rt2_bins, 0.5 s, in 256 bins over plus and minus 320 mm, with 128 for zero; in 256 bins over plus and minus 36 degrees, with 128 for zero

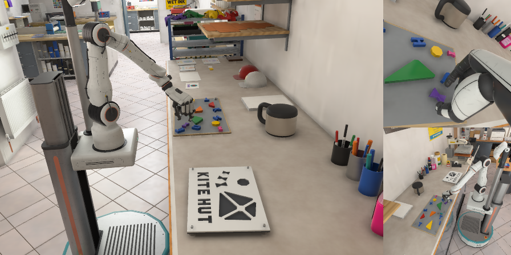R 453 206 65, 2 1 -100, 89 -45 1, 25, tips 21 34 177, 21 99 178, 9 62 105, -14 57 94, -31 56 84. Base. Camera 378 -1397 764, 6 90 -43, 100 -9 -4

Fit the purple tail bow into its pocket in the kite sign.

0 128 127 128 128 129 113 207 128 128 128 128 128 128 128 128 128 128 128 128 128 128 128 128 128 128
